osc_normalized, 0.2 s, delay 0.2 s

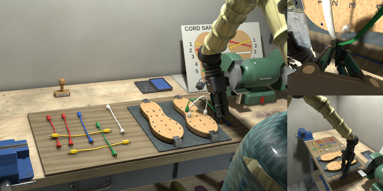R 656 -510 904, -40 -7 -91, 82 -46 -33, 11. Camera -191 627 1652, 67 -58 -46, -62 -78 8

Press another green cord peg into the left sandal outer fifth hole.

[0.166, 0.041, 0.070, 0.177, -0.255, 0.038, 1.00]
